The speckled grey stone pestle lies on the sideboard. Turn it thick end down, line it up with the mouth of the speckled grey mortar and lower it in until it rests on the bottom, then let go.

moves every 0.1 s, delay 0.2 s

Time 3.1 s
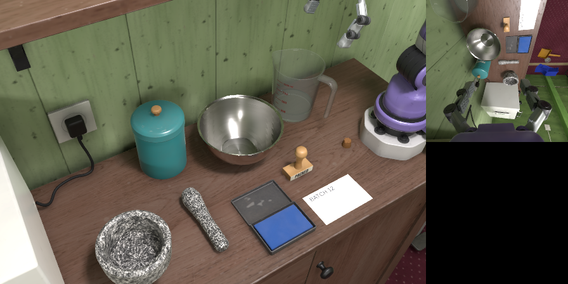C548 R546598397464593496544514411082

hold
R498501497499501499500
R494504492496504498500
R489507486494507497500
R484509480492509496500
R481511477490511495500
R479513475490513494500
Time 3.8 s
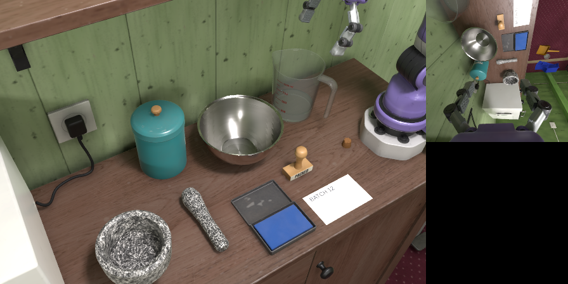C548 R543600393467594493538506408082

R478515474490514494500
R478516474490514495500
R500500500500500500500
R499500499
hold
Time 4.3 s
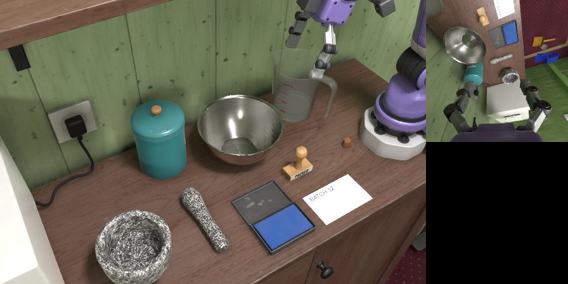C548 R536604385471595487524494403082

hold
hold
R504500493499498500500
R507501484499495500500
R506505471497497498500
R501511462494501496500
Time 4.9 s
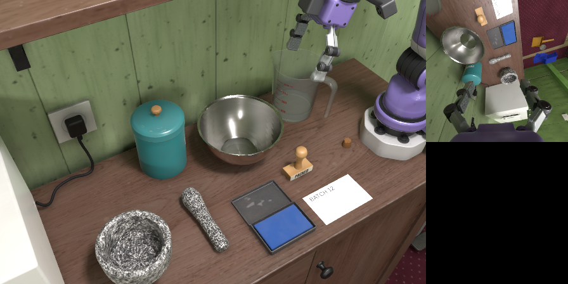C548 R537604382472595486526493404082

R494517460493507494500
R488521463492512494500
R484523467493515494500
R483525470494516495500
R483526472494517496500
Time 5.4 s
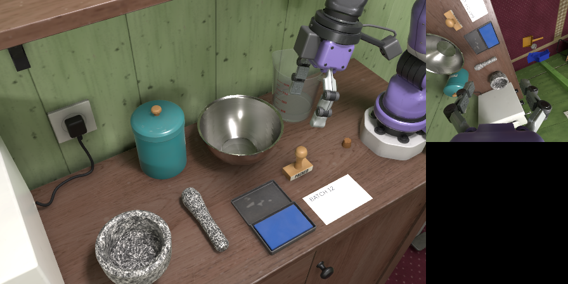C548 R534612363479595478514481403082

R482526475495518497500
R482527479497518498500
R482529482498518499500
R482531486498518499500
R482531489499519500472
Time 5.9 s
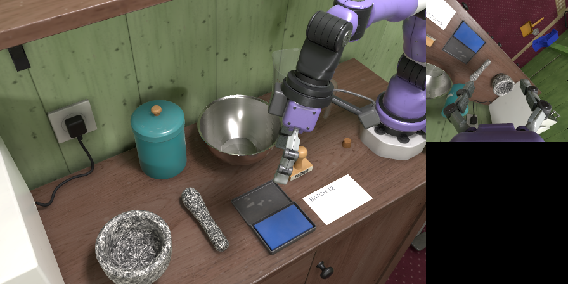C548 R525627349478595478481474405082

R483531493500519501500
R484531497501518502500
R484531501502518502500
R485530504503519503500
R486530507503518504500
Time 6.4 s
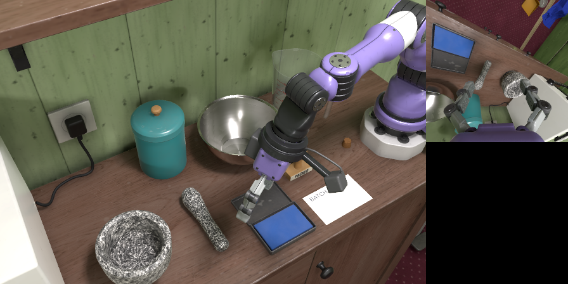C548 R516644345472595487451474417078

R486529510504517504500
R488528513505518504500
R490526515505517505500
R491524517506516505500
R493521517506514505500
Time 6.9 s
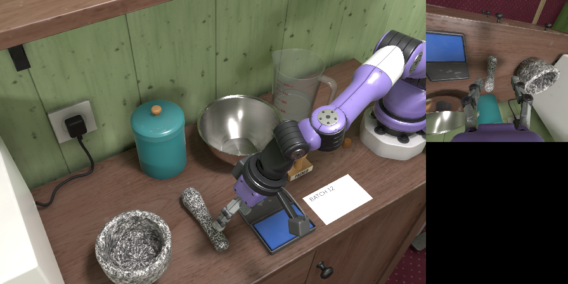C548 R509660350464593505427475437054

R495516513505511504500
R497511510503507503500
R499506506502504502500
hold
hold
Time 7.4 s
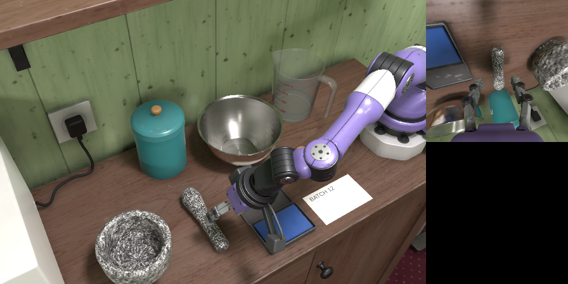C548 R506669357460589520417474451054

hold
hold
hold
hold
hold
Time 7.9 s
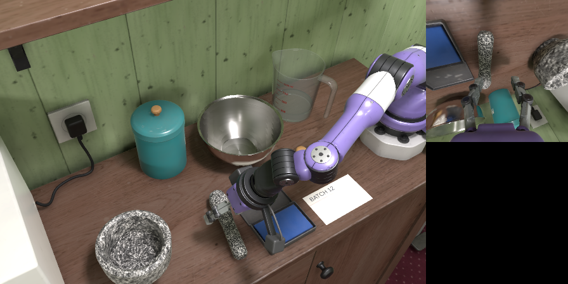C548 R506669357459589521417474451054

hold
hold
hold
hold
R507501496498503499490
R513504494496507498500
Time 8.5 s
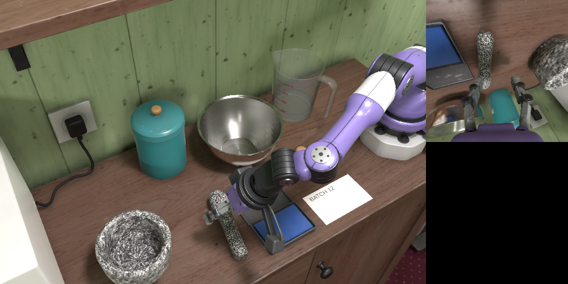C548 R506669357460589521417474451054

R513510494495511498500
R510516495495513497500
R504520499496509498500
R497520503
R495516503
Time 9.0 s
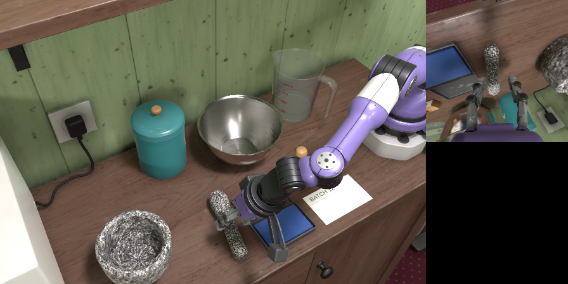C548 R511674355466592521410474466044

R496511502
R498505501
hold
R500500500
R500500500500500500460
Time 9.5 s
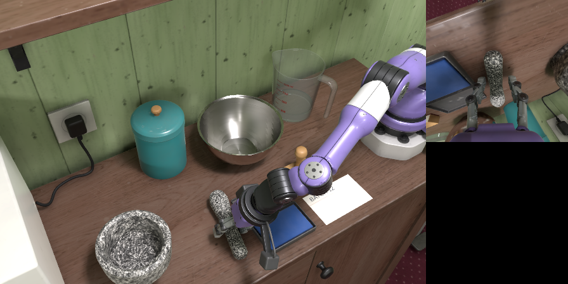C548 R509681356467592520409474469044

R500500500500500500460
R500500500500500500460
hold
R500500500500500500466
hold
hold
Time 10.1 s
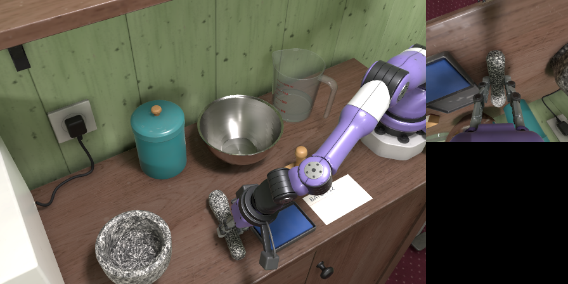C548 R509681356467592520409474469026

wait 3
R499491500499501500500
R499482499496502501500
R498478499492504502500
R497477499488506502500
R496477498486507503500
R496477497485507503500
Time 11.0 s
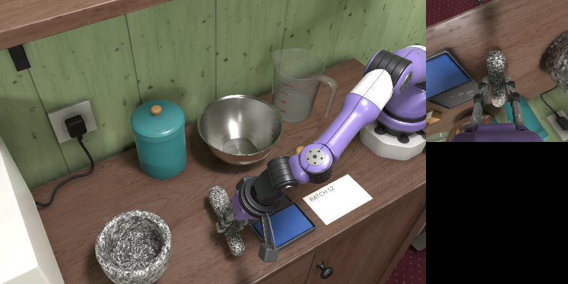C548 R509675356466593515408471474026

R495478497484507503500
R493478497484507503500
R492478497484508503500
R492479497484508503500
R491479496484508503500
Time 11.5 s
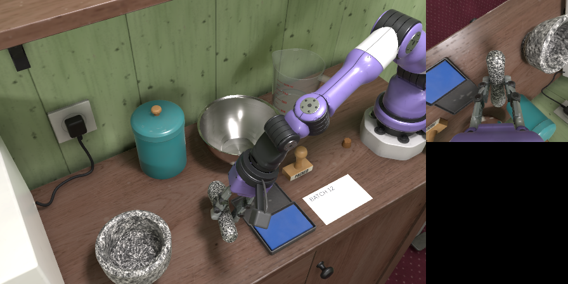C548 R506663354462592492408461496026

R489479496484508504500
R488480496485507504500
R488481496485507503500
R487481496484508503500
R486481495484508503500
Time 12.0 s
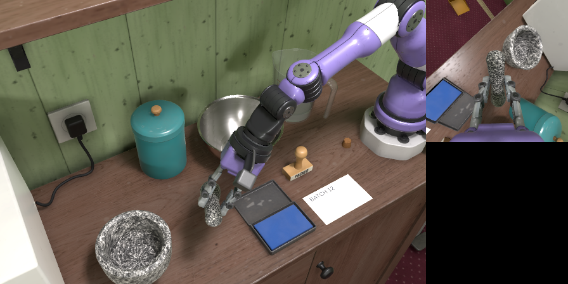C548 R501652352453584471412459523026

R485482495484507503500
R485483495484507504500
R484484495484508504500
R483485495484508503500
R482487495484508503500
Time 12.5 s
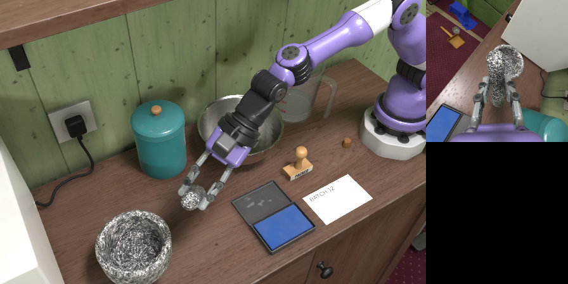C548 R493643349444569455419465547026

R481488495484508504500
R480490494484508504500
R480492494484508503500
R479494494484507503500
R479496495484507503500
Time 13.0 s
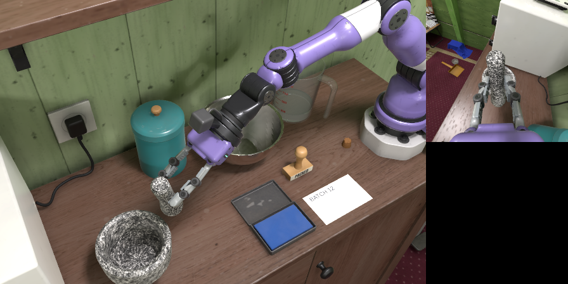C548 R483636346432550446430478568026

R480500495485507503500
R482503495487507503500
R484506495490505503500
R486508496494503502500
R491506498497502501500
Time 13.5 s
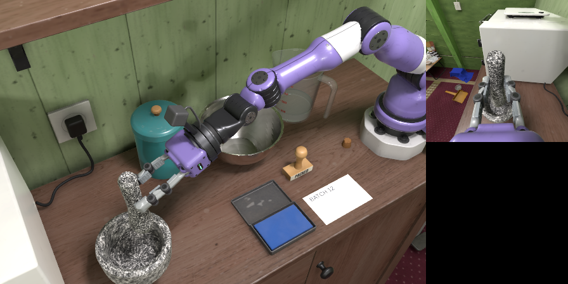C548 R471636343423530444440496580026

hold
hold
hold
R500507499
R500515499
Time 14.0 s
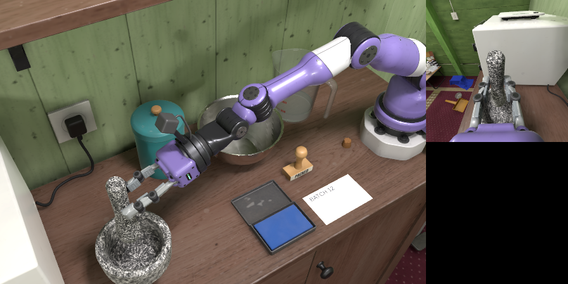C548 R467638342421525445443500582026

R500521500
R500524500
R500525500
R500522500
R500517500
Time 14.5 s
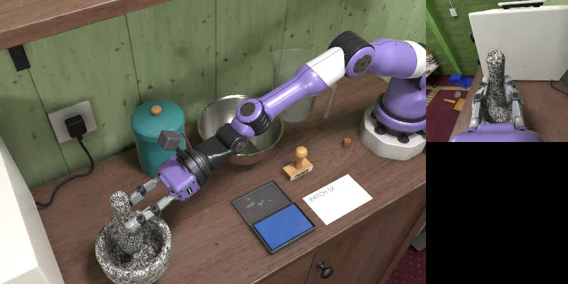C548 R467648342421525445443500582026

R500511500
R500505500
hold
hold
R500501500
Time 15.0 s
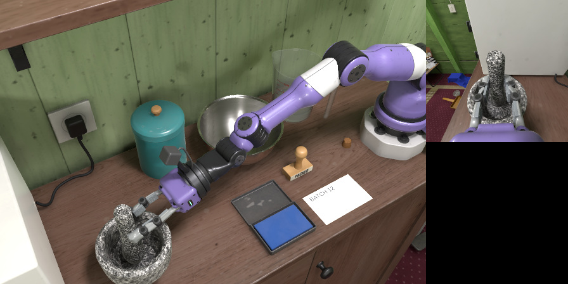C548 R467655342421525445443500582026

R500503500
R500505500
R500505500
R500505500
R500505500
R500505500
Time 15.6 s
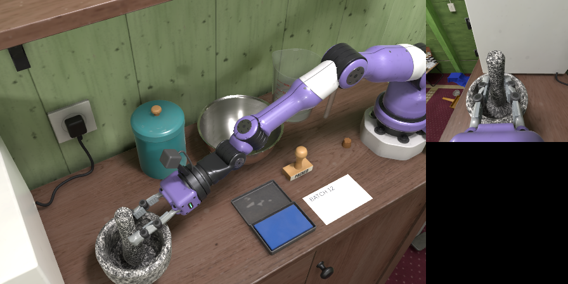C548 R467657342421526445443500582026

R500505501
R500500500
hold
hold
hold
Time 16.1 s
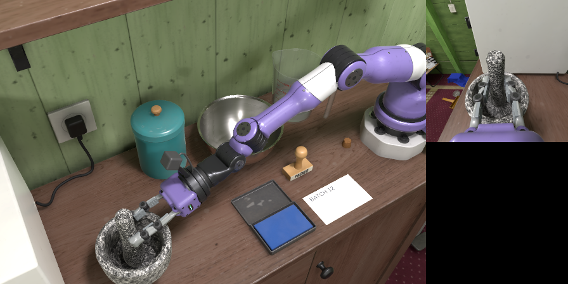C548 R467658342421525445443500582026

hold
hold
R500500501500500500525
hold
hold
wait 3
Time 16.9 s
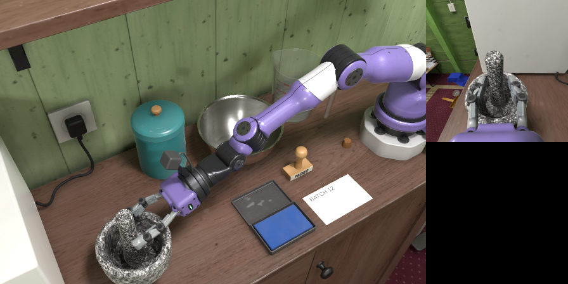C548 R467658342421525445443500582050

R503499501500500500531
R509497506
R517494512
R525489518
R529484521
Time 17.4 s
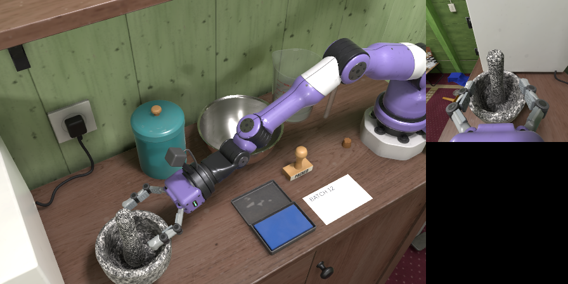C548 R470657344420525445443500582082

R529479520
R525477518
R518480513
R511486508
R505493504
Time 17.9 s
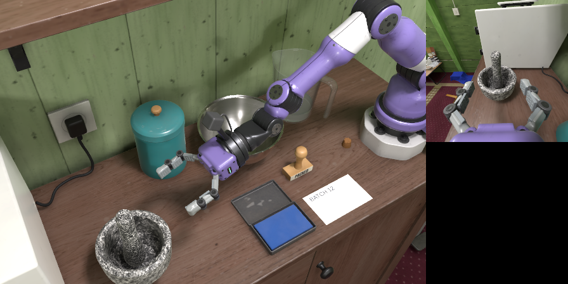C548 R485647354420525445443500582082

hold
hold
hold
hold
hold
